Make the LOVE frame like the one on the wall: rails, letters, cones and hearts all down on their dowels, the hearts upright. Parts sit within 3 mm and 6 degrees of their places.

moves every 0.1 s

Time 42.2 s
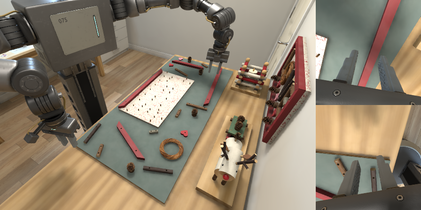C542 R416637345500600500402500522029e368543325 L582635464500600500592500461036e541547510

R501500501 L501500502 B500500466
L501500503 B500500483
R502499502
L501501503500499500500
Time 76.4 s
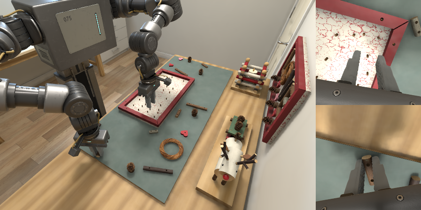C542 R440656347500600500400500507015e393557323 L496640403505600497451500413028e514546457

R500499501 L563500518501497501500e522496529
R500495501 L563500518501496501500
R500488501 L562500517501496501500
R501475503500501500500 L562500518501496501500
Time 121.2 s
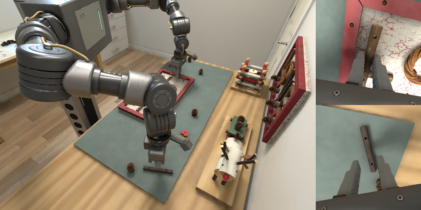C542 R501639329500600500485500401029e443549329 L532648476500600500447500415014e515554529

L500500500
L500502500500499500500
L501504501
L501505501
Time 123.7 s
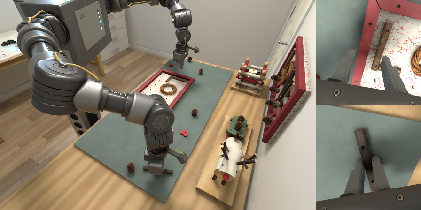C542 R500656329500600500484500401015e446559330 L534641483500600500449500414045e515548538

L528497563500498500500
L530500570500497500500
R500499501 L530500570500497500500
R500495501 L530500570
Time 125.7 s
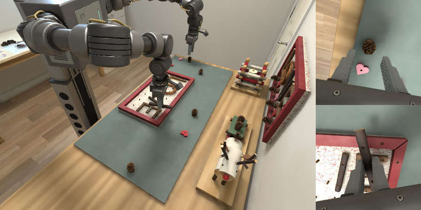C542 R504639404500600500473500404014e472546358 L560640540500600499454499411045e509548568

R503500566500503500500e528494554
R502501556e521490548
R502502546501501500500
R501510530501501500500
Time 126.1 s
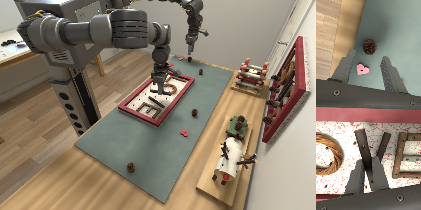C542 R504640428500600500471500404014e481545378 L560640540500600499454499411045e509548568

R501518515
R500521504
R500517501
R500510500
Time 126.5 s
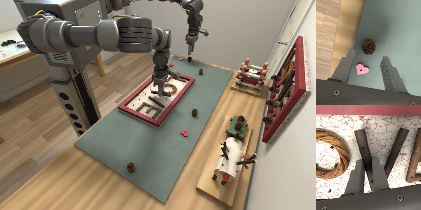C542 R505647432500600500470500405014e483550382 L560640540500600499454499411045e509548568

hold
hold
hold
hold
R499501500500501500500
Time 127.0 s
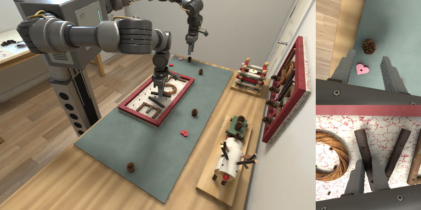C542 R505648432500600500470500405014e484551382 L560640540500600499454499411045e509548568

R498503500
R498505500
R499505500
R500505500
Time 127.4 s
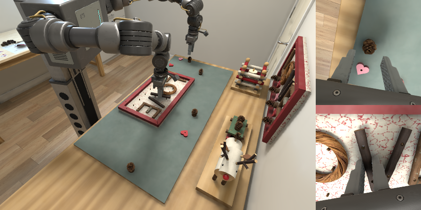C542 R504650432500600500469500405014e484553382 L560640540500600499454499411045e509548568

R500505500
R500505500
R500505500
R500504500
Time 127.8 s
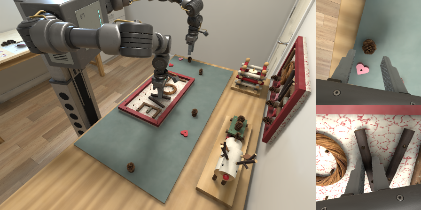C542 R504652432500600500469500405014e484554382 L560640540500600499454499411045e509548568

R500504500
hold
R499501500
hold
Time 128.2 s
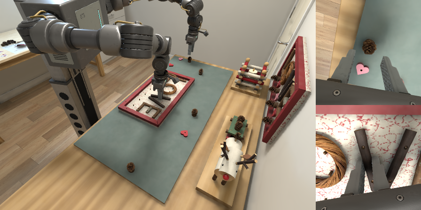C542 R504653432500600500469500405014e484555382 L560640540500600499454499411045e509548568

hold
R500500499500500500510 L499507499
R500500499500500500506 L500515499501500500500
R500500500 L500525499
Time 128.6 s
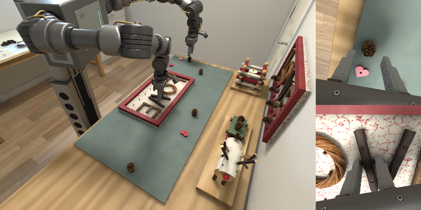C542 R504653431500600500469500405024e484555382 L560644540500600500454500411045e510550568

R500499500 L500529499
R500494500 L499529499
R500487500 L500523500
R502475498 L500515500
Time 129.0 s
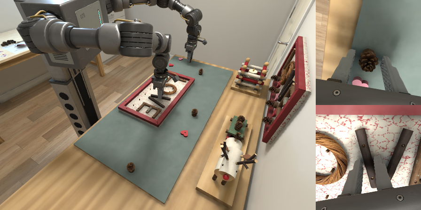C542 R504651432500600500469500405020e484553381 L560653539500600500454500411045e511557566

R507468495500501500525 L500508500500500499460
R519471487500502500500 L500503499500500499460
R532482477500504500500e496485495 L499501500500500500460
R545492468500505500500 L500500500500500500470
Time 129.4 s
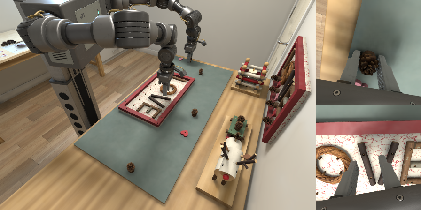C542 R514640425500600500466500406043e482546379 L559656539500600500454500411029e511558566

R555497462500506500500
R558500459500507500500
R556501460499507500500 L500499500
R550501465499506500500 L500495500
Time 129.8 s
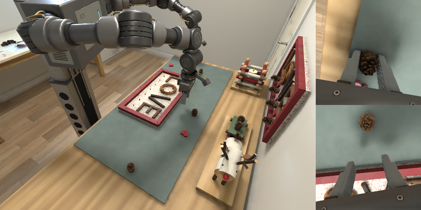C542 R536639409499600500457500410045e484548383 L560655539500600500454501411029e511558566

R541500472499505499500 L500488500e500488501
R527500482 L498475498
R513500491500501499500 L494465494
R504501496 L484465484
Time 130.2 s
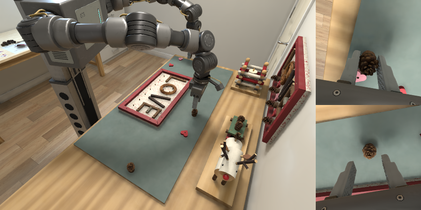C542 R546639402500600500454500411045e486552393 L558645538501600500454501411029e510552567

R501500498 L475472474
L466484463
L460494456
L456499452
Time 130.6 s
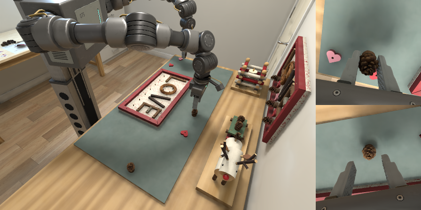C542 R546639402500600500454500411045e486552394 L544639523501600501454501411029e509547568

L455500451
L456500452e507499474
L456500452e507497470
L456500451
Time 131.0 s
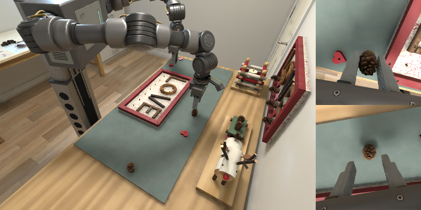C542 R546639402500600500454500411045e486552393 L526639503501600500454501411029e512546558

L458500453e507497462
L463500459e505492461
L468503467e503494465
L479512479e502504475
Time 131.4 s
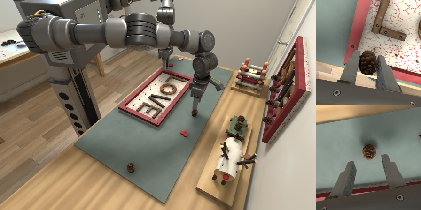C542 R546639402500600500454500411045e486552394 L512640487501600501454501411029e514544543

L489521489
L497522496
L500518499
L500510500
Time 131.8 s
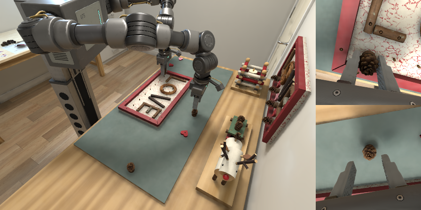C542 R547639402500600500454500411045e486552393 L511648486500600500454500411029e515550539

hold
L500500500
hold
hold
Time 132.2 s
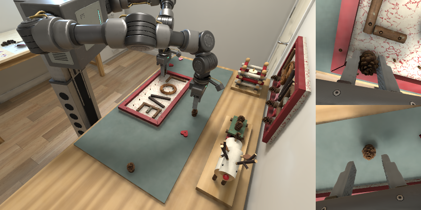C542 R546639402500600500454500411045e486552393 L511649486500600500454500411029e515551539

hold
hold
L500501500
L500504500500500501500
L500505501
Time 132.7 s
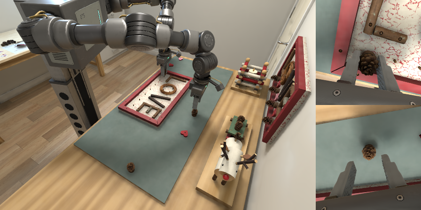C542 R546639402500600500454500411045e486552393 L511649486500600500454500411029e515551539

L500506501
L500506500
L500506500
L500505500
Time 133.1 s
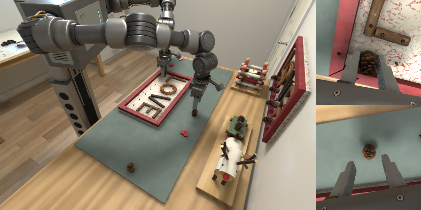C542 R546639402500600500454500411045e486552393 L511652486499600500454500411029e515553539

L500504500
L500503500
hold
hold
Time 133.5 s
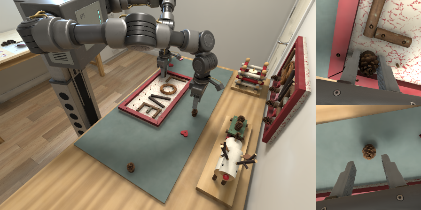C542 R546639402500600500454500411045e486552393 L511653486500600500454500411029e515554538

R500508500 L500501500500500500510
R500516499 L500501500500500500508
R499526499
R500530499 L500499500
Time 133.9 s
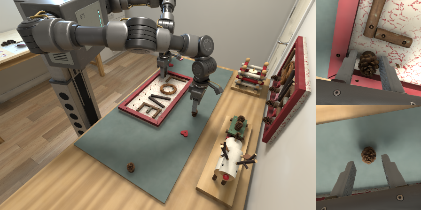C542 R546645402500600500454500411045e487556394 L511653486500600500454500411037e515554538

R499530500 L499494500
R500523500 L499487500
R500515500 L500476500
R500509500499500500460 L500467500500500500508
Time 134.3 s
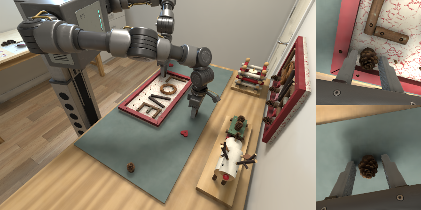C542 R546655402500600500454500411045e487564396 L511648486500600500454500411037e515551539

R500503500500500500460 L501471500
R499501500500500500460 L505482501
R500500500500500500469 L517493503
L532497506
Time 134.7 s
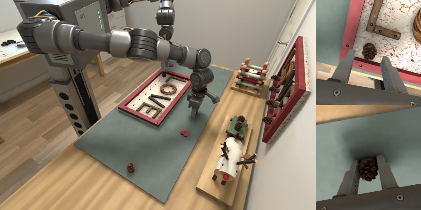C542 R546656402500600500454500411030e487565396 L513639486500600500454500411045e514545541

L548500509e500499505
R500499500 L561500512e500498501
R500495500 L567500512e500499495
R499488500 L569500513e501503486
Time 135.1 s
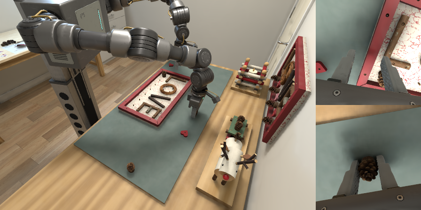C542 R546655402500600500454500411030e487564396 L536640491499600500455500411045e514544541

R497475501 L569500512500501499500e502508476
R493465503 L568500512e501510466
R481466511 L560501511
R468472518e490468467 L549500509500500499500
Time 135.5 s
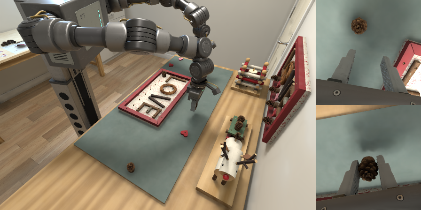C542 R543644404500600499454500411030e486554389 L563640496499600500454499411045e515549529

R456483525e489475467 L531499505
R448493531e490486472 L517499502
R443500534e492495478
R443500535e495498487 L502501500
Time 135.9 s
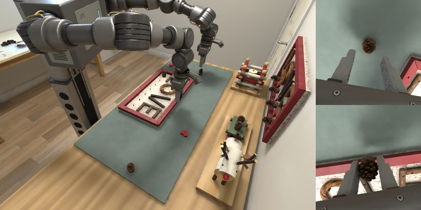C542 R524639415501600499454500411030e482547378 L572639497499600500454500411045e514554519

R442500535e497499492
R442501535e500498501
R444501534e503491513
R445500534e505491519
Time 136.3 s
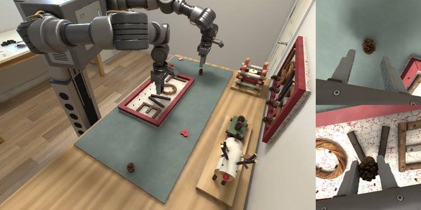C542 R501639429501600500454500411030e481545378 L572639497500600500454500411045e514554519

R450501529e505495519
R459504525
R474513516
R486521508
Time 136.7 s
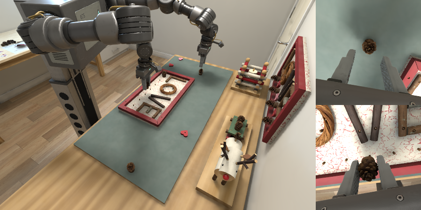C542 R485641439500600499454500411030e484545385 L572639497500600500454500411045e514554519

R494523503
R498518501
R500511500
hold
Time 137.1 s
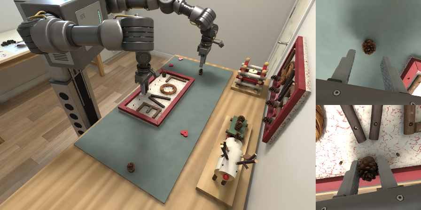C542 R483649440499600500454499411030e485551386 L572640497500600500454500411045e514554519

hold
hold
R499500500
R498502500500500499500
R498504500
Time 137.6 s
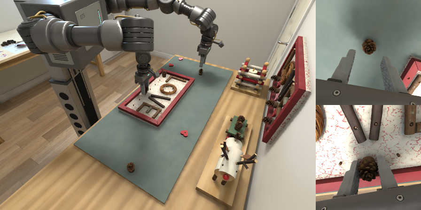C542 R483649440500600500454500411030e485552386 L572640497500600500454500411045e514554519

R499505500
R500505500
R500505500
R500505500
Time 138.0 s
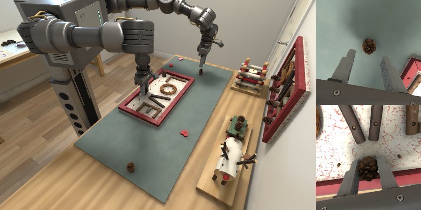C542 R483651440500600500454500411030e485554386 L572640497500600500454500411045e514554519

R500505500
R500504500
R499503500
hold
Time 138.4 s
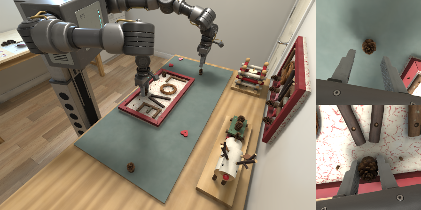C542 R483653440501600500454500411030e485555387 L572639497500600500454500411045e514554519

hold
hold
R500500500500500500510 L500507500
R500500500500500500507 L500516499
L500525499
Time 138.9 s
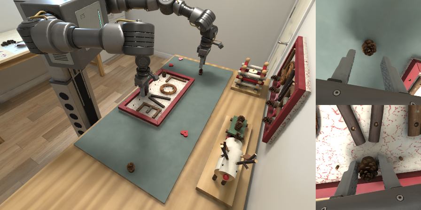C542 R483653440501600500454500411040e485555387 L572642497499600500454500411045e514556518

R500498500 L501530499
R500494500 L500529499
R500487500 L500524500500500499500
R499476500 L500515500
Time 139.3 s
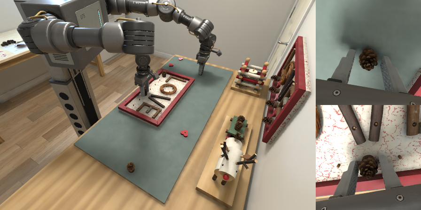C542 R483651440500600500454500411037e485553386 L572654497500600500454500411045e513565516

R500468499500500500508 L499508500500500499460
R500471498 L499503500500500500460
R499482494 L500501500500500500460
R498492482 L500500500500500500468
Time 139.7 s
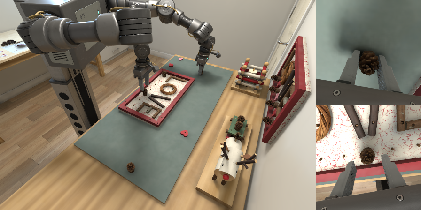C542 R483640439501600500454500411045e483545384 L572656497500600500454500411030e513566516

R498498467e489494468
R498500448e481495451
R496500436e472496438 L500499499
R495500428e463499432 L500495499
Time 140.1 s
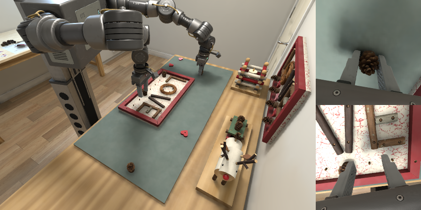C542 R482639420500600500454500411045e476543366 L572656497500600500454500411029e513566516

R495500427e457501434 L499488499
R495500425e451501437 L497474499
R494500426e447502443 L491465497e503473515
R494500427e446503451 L477465491
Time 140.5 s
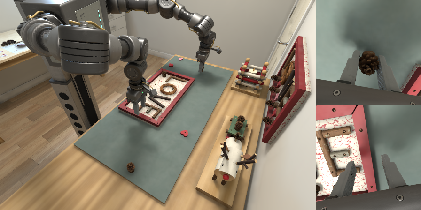C542 R480639390500600500454500411045e457544341 L571647496501600500454500411029e514558519

R494500427e445504457 L463472484
R495499426e446504463 L448483477e500472532
R495499426e448505470 L438493472e501484524
R495500426e454505477 L432499470e500492515
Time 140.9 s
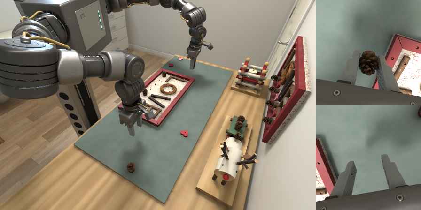C542 R478639360500600500454501411045e435545325 L552639488501600500454501411029e515548532

R495500429e461504483 L432501470
R496500437 L431501469e499495493
R497499449 L430501469e499497485
R499500468 L431501469e498498476
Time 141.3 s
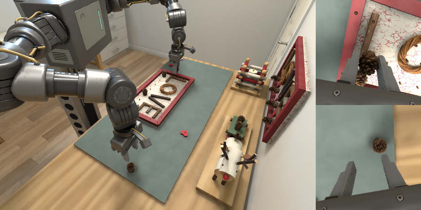C542 R476639335500600501454501411045e421547319 L525639475501600500454501411029e515546531

R500500482 L432501470e496493469
R500500494 L441501474e494491466
R500499498 L453504480e495497471
L468513487e497508478
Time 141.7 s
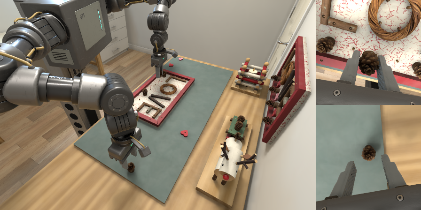C542 R475639330501600500454500411045e420547319 L503639466501600500454501411029e513544518

L483521493
L494523498
L499519499
L500510500
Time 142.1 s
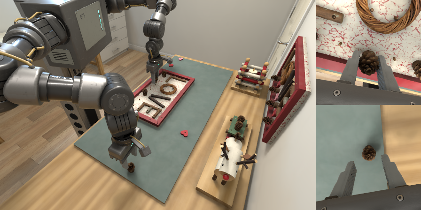C542 R476639330501600500454500411045e420547319 L497648463500600500454500411029e513551514

hold
hold
hold
hold
L500501501
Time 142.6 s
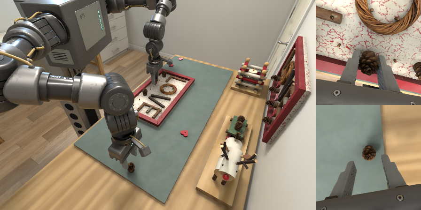C542 R476639330501600500454500411045e420547319 L497649463500600500454500411029e513551514

L500503501
L500505501
L500505500
L500505500
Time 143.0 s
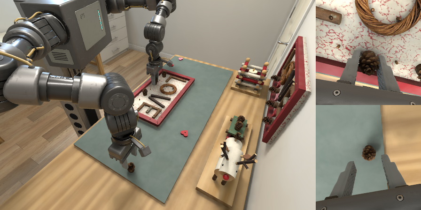C542 R476639330501600500454500411045e420547319 L497651463500600500454500411029e513553514

L500505500
L500505500
L500505500
L500504501
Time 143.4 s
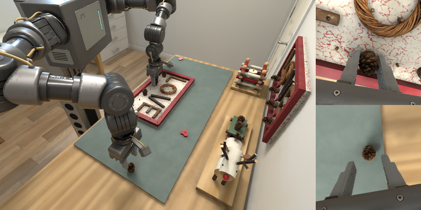C542 R476639330501600500454500411045e420547319 L497652463500600500454500411029e513554514

hold
L500501500
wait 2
R500508500 L500501500500500500510
R499516501 L500500500500500500507
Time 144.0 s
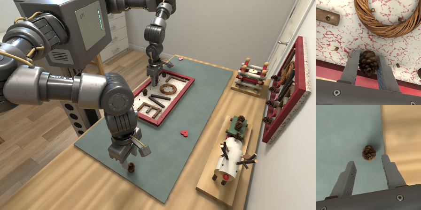C542 R476640330501600500454500411045e420548319 L497653463500600500454500411029e513555514

R498525501
R499530501 L500499500
R499529500e505518500 L500494500
R500524500501500500500e504516500 L500487501
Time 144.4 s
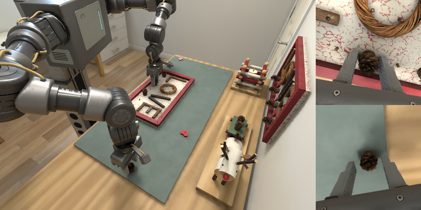C542 R475650330500600500454500411045e422553319 L497653463500600500454500411036e513554514

R500515500e503511501 L500476501
R500508501500500500460e501507500 L500469501500500500510
R500502501500500500460e499503499 L500471501
R499500500500500500460 L502481505500499500500
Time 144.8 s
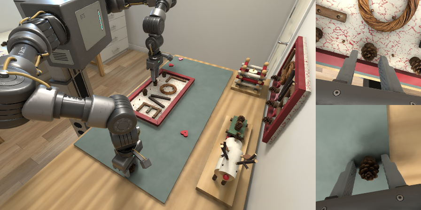C542 R475656330500600500454500411041e423557319 L497642463500600500454500411040e512546516

R500501500500500500460 L506492514500496501500
L512498527500492501500
L518500541500488500500
R500500500 L522501551500485500500
